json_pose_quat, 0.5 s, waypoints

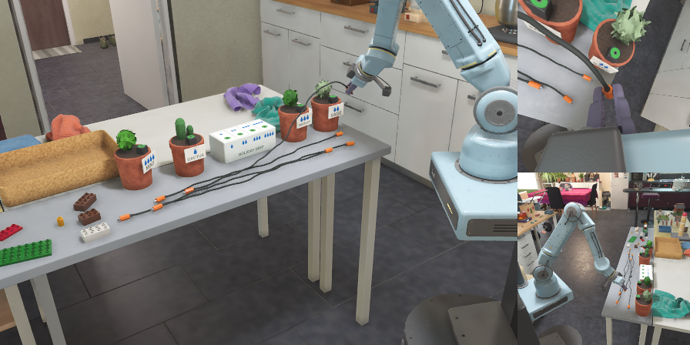R 388 -383 933, 41 -53 -74, -24 -85 47, 12. Base. Camera 537 1239 1484, 8 -88 -46, -100 -7 -4
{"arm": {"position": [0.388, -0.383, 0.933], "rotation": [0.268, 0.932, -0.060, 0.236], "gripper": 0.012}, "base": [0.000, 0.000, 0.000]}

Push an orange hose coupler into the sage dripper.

{"arm": {"position": [0.404, -0.403, 0.954], "rotation": [0.278, 0.860, -0.211, 0.373], "gripper": 0.006}}
